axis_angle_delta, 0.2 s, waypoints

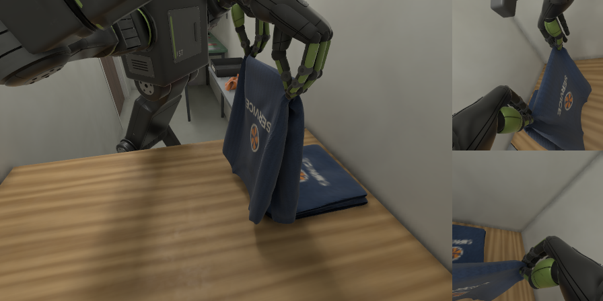R 507 -288 413, 5 0 -100, 99 10 5, 0, tips 19 42 123, 23 56 127, 8 49 127, -12 47 121, -28 50 109. L 359 -114 413, 6 1 -100, -100 -1 -6, 0, tips 14 -47 124, 16 -62 127, 4 -59 126, -12 -48 120, -28 -53 109. Base. Camera 562 -639 547, -34 70 -62, 89 45 2

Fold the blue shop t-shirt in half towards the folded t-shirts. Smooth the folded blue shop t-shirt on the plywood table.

right position: 0.9 0.0 -0.1; thumb: 0.0 3.0 -1.6; index: -0.4 -2.3 -1.0; middle: -0.3 -1.2 -0.6; ring: 0.0 0.1 0.0; little: 0.0 0.0 0.0
left position: 0.8 0.0 -0.2; rotation: -0.04 0.04 1.00 0.6; thumb: 0.5 -3.3 -1.8; index: 0.3 2.5 -0.9; middle: 0.1 1.2 -0.5; ring: 0.0 0.0 0.0; little: 0.0 0.1 0.0
base: 0.0 0.0 0.0
